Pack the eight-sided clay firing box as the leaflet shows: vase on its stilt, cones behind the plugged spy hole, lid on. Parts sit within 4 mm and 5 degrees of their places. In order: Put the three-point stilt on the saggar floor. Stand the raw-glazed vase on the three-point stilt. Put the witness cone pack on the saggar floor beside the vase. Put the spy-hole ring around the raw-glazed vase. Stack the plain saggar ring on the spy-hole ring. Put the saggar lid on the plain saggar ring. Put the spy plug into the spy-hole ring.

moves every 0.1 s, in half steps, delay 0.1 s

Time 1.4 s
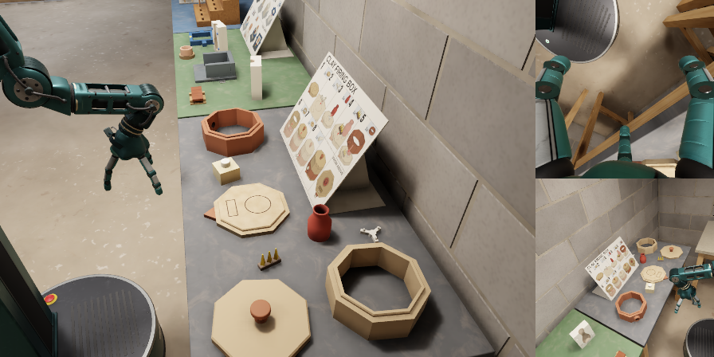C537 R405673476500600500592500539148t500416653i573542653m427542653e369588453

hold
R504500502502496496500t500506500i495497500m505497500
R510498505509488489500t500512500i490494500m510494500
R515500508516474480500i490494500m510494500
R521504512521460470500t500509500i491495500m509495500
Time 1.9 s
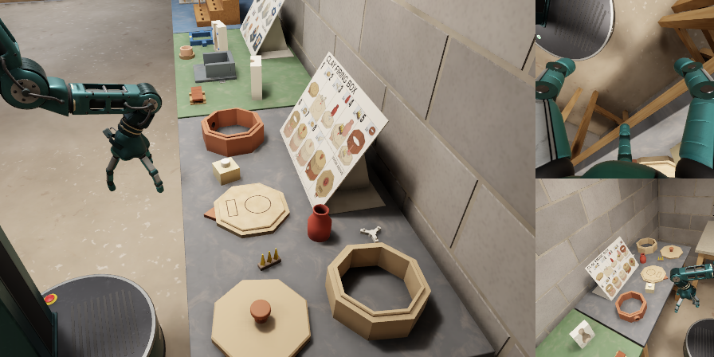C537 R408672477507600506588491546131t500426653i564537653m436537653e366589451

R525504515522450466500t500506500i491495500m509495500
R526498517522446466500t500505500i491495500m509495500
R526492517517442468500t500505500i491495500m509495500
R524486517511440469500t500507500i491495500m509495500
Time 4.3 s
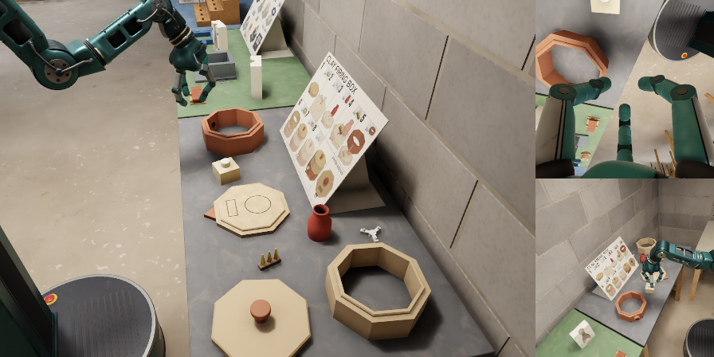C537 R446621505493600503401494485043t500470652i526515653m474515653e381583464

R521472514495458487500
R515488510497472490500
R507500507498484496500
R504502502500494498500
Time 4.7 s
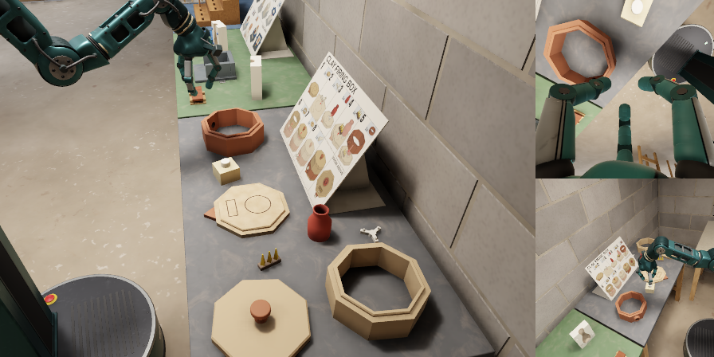C537 R449617508500600499407500463043t500470652i526515653m474515653e383582465

hold
hold
hold
B500500504
B500500515
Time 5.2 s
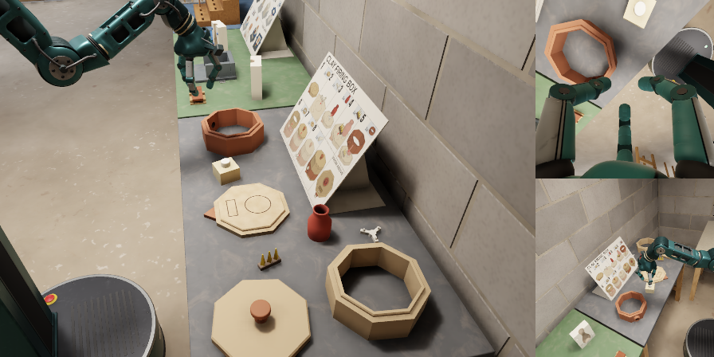C537 R450617508500600500407500462043t500470652i526515653m474515653e383582465

B500500530
R498500502 B500500545
R497500504 B500500557
R497500504 B500500567
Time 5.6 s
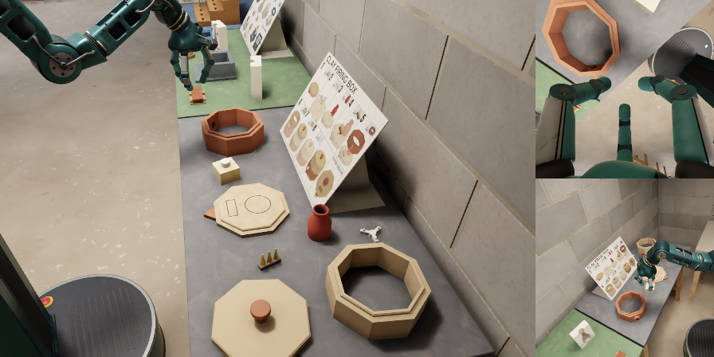C537 R440617521500600500412500452043t500470652i526515653m474515653e379582471

B500500574
R498500501 B500500577
B500500577
B500500573
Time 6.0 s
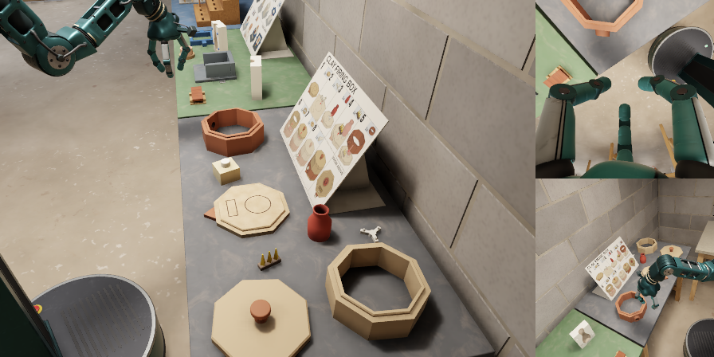C537 R419617542500600500425500434043t500470652i526515653m474515653e370582480

B500500567
R501500498 B500500559
B500500546
B500500532
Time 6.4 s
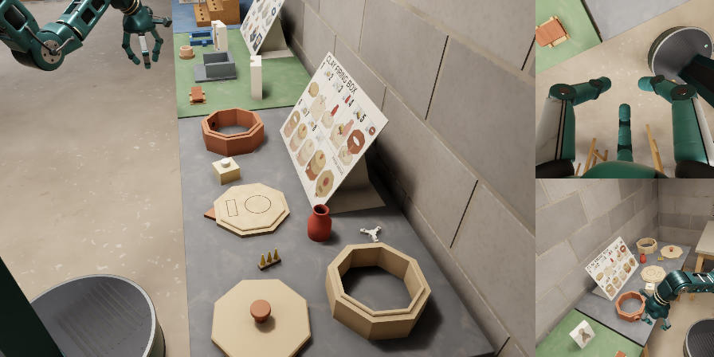C537 R400617555500600500437500422043t500470652i526515653m474515653e362582485

R504500498 B500500517
B501500503
R504500498 B503500491
B506500482
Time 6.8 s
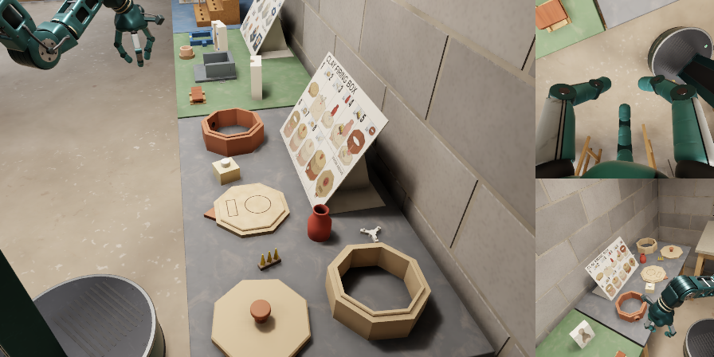C537 R398617557500600500439500421043t500470652i526515653m474515653e361582486

B509500474
B512500466
B515499458
R503500499 B518499450
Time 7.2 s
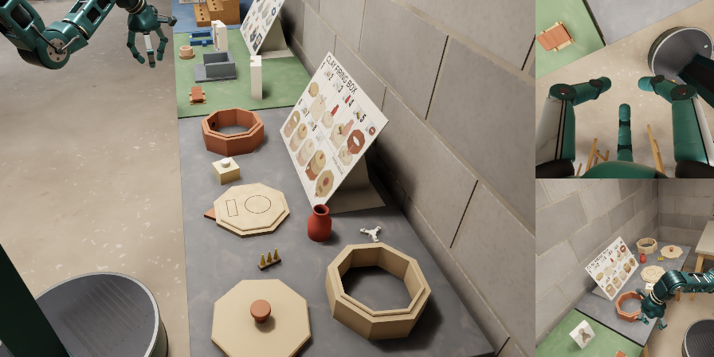C537 R411617554500600500432500427043t500470652i526515653m474515653e369582487

B520499444
B522499438
B524498432
R503500499 B527498427
